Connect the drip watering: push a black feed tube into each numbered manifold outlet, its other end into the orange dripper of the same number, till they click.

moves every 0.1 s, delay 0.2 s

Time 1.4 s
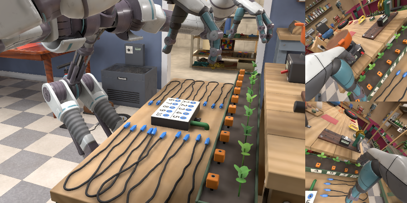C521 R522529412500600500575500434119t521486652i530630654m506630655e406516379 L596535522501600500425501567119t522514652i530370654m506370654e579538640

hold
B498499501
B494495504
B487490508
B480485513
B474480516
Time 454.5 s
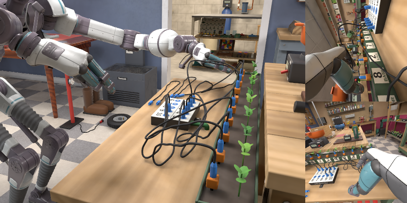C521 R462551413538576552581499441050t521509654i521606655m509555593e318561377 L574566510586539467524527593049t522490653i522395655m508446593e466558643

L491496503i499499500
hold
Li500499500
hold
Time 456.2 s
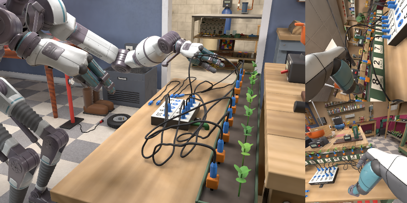C521 R462551413538577552581499441050t521509654i521606655m509555593e318561377 L563564512583552482489548587050t522490653i522393655m508446593e455588631

L493499495490485509500
L494498494491485509500
L494497494491486509500
L494497494491486509500
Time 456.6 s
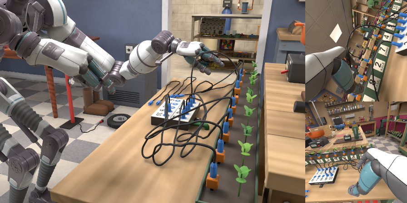C521 R462551413538577552581499441050t521509654i521606655m509555593e318561377 L560564511578561490465557575050t522490653i522394655m508446593e449602615

L495496493491486509500
L496496493491486509500i499500500
L496495493492486509500
L496495493492486509500e500501461
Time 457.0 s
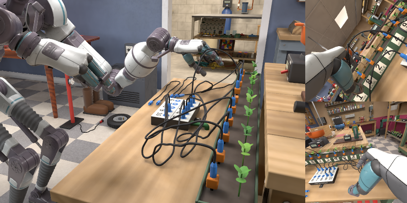C521 R462551413538577552581499441050t521509654i521606655m509555593e318561377 L558563509570571496444559557050t522490653i522394655m508446593e446609597

L496495492491486509500e507494474
L497495492491486509500e511490480
L498494493491486509500i500499500e515486486
L498494493491486509500e519482493
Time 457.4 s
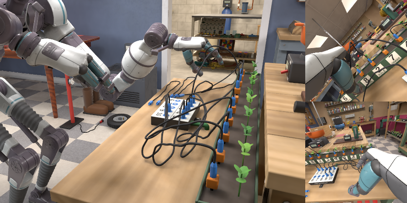C521 R462551413538577552581499441050t521509654i521606655m509555593e318561377 L556562507560580498426557536050t522490653i521394655m508446593e446609582

L499494494491486509500e519480493
L499494494491486510500e518480490
L500493494491486510500e517481487
L500493494491487509500e518480489
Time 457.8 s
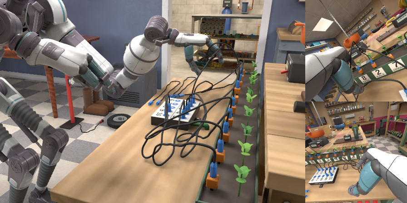C521 R462551413538577552581499441050t521509654i521606655m509555593e318561377 L555560504549587498414549512050t522490653i521394655m508446593e453603578

L501493495491487509500e519477494
L502493496491486510500e520475495
L502492496491486510500e515479486
L502492495491487509500e508485477
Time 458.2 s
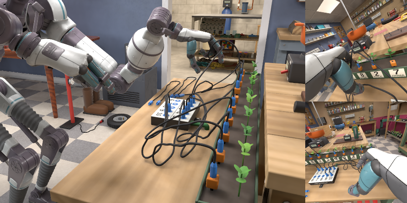C521 R462551413538577552581499441050t521509654i521606655m509555593e318561377 L554558501538593494408537487050t522490653i521394655m508446593e460594573

L503491495491487509500
L503492496491487510500i500499499
L503491498491486509500
L504490499491486508500
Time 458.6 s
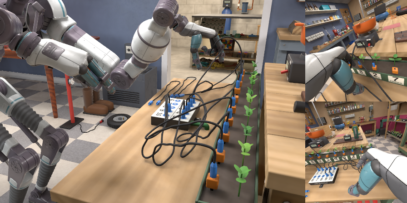C521 R462551413538577552581499441050t521509654i521606655m509555593e318561377 L554555499526596487409520465050t522490653i521394655m508446593e465587565

L504483501493490507500m500499501
L503477505495493505500i500497500
L503470510e504484483
L502470511i500495500e498488475
